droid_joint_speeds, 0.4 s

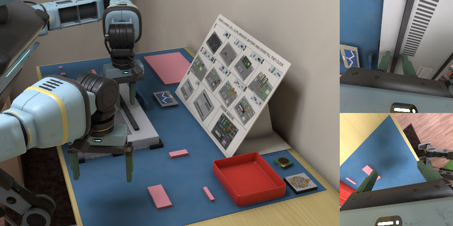R joints 142 58 -106 121 -80 87 -30, 441 -267 95, 0 0 -100, -100 -1 0, 108. L joints 125 38 -91 120 -87 90 15, 427 135 63, 0 0 -100, -92 -40 0, 33. Torso joints 344. Base. Camera 645 -1086 734, -6 86 -50, 100 7 1

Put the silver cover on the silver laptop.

[0.00, 0.00, 0.00, 0.00, 0.00, 0.00, 0.00, 0.01, 0.17, 0.44, 0.15, 0.28, 0.27, 0.16, -0.14, 0.47, 0.001, 0.000, 0.000, 0.000]
